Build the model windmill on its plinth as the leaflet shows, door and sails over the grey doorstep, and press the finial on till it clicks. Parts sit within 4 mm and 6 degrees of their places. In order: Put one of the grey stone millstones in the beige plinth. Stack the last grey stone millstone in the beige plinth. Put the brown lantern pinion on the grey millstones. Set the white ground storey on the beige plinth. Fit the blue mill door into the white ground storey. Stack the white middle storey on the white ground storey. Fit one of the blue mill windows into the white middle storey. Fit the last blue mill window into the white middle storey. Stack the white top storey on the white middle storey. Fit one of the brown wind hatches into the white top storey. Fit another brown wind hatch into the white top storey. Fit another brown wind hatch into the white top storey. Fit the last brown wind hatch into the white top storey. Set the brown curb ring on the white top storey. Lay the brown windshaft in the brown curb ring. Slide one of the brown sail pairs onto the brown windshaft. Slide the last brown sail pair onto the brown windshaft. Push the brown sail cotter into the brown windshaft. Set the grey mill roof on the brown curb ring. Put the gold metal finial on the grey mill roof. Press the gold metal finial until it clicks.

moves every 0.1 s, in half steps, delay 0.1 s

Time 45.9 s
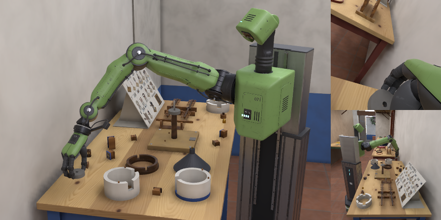C519 R418684607501600499449500414048t515514624i524576625m506578625r490543556e472591666

R502454501e500456500
R502454501e499456502
R502452501e501454503
R503452499e501454503
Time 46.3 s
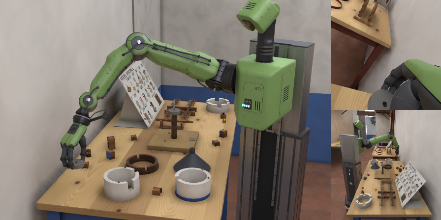C519 R418674607501600499449500414048t515514624i524576625m506578625r490543556e472581666

R502450501e501454503
R502456501e500456500
R502464501e499458497
R503478499e499472497
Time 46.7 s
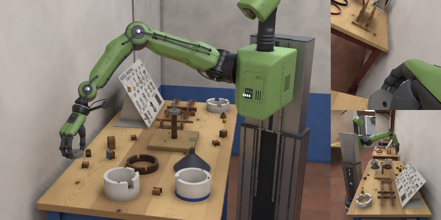C519 R418664607500600499449500414048t515514624i524576625m506578625r490543556e472571666

hold
R500498500
hold
hold
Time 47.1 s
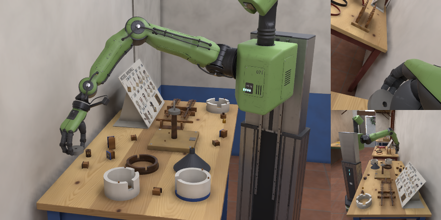C519 R419662607500600500448500414048t515514624i524576625m506578625r490543556e472567666

hold
hold
B496500499
B488500496
B478500493
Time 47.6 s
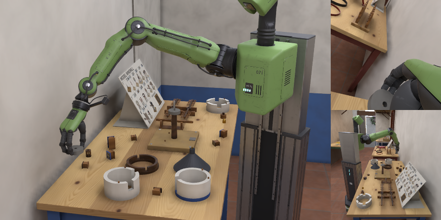C519 R419662608500600500448500414048t515514624i524576625m506578625r490543556e472567666

R504494506499500502500 B469500489
B462500487
B454501484
B448501481
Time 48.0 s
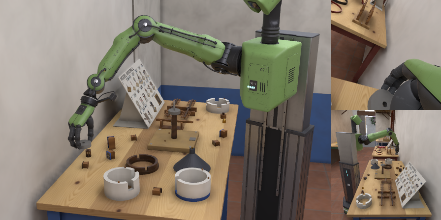C519 R425661623500600500446500416048t515514624i524576625m506578625r490543556e480567680

B442501480
B437501480
R502498501 B433501478
B431502476
